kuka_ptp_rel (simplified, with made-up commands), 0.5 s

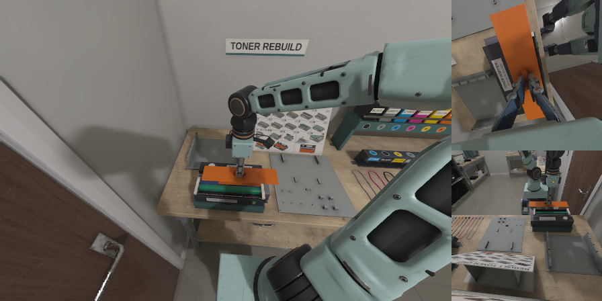R joints 58 29 95 124 -33 64 -37, 359 118 1100, 0 -1 -100, -100 0 0, 11. Torso joints 421. Base. Camera 1 142 1560, 71 6 -70, 8 -100 0

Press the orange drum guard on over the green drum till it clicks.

PTP_REL {A1 -11.23, A2 -1.12, A3 -8.71, A4 5.36, A5 -2.18, A6 -8.75, A7 7.25}
GRIP(0.0)
